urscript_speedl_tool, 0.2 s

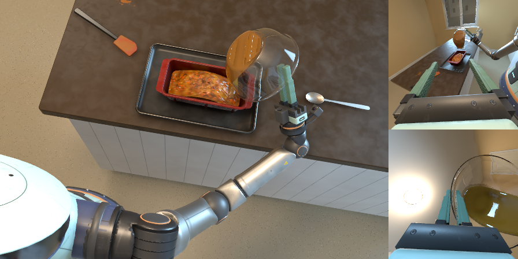R 272 808 480, -30 -71 63, -43 70 57, 10. L -420 760 426, 94 16 29, 29 3 -96, 80. Camera 1995, 6 93 36, 100 -6 0

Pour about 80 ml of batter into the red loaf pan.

speedl(in_tool([0.027, -0.002, -0.029, 0.13, 0.10, 0.12]), a=5) # right
rq_move(255) # right
speedl(in_tool([0.000, 0.000, 0.000, 0.00, 0.00, 0.00]), a=5) # left
rq_move(0) # left
